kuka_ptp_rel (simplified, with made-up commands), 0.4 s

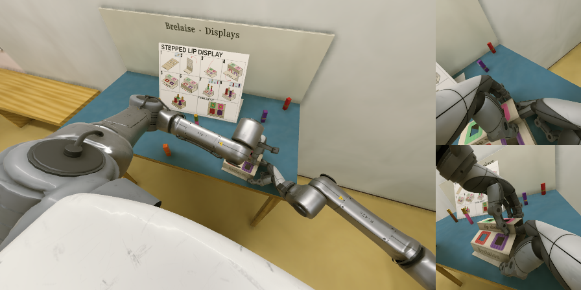R joints 33 40 -63 108 -145 27 -100, 445 57 17, -20 75 -63, 97 23 -4, 66, tips 15 31 135, 27 113 134, 15 114 133, -11 35 73. L joints 48 43 -76 126 26 -84 97, 512 64 59, -16 -14 -98, -99 -2 16, 47, tips 14 -20 134, 25 -82 135, 6 -83 136, -12 -83 131. Torso joints 778. Base. Camera 118 34 647, 52 28 -81, 48 -88 0

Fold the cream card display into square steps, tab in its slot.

R: PTP_REL {A1 0.03, A2 0.00, A3 -0.04, A4 -0.07, A5 0.05, A6 -0.06, A7 -0.01}
R: GRIP(64.9)
L: PTP_REL {A1 -3.10, A2 -0.48, A3 -3.59, A4 0.81, A5 -13.96, A6 -0.49, A7 2.19}
L: GRIP(31.0)
L: SET_thumb({thumb_x -1.1, thumb_y 3.9, thumb_z 0.7})
L: SET_index({index_x 0.2, index_y -1.1, index_z -0.1})
L: SET_middle({middle_x -0.2, middle_y 1.0, middle_z -0.9})
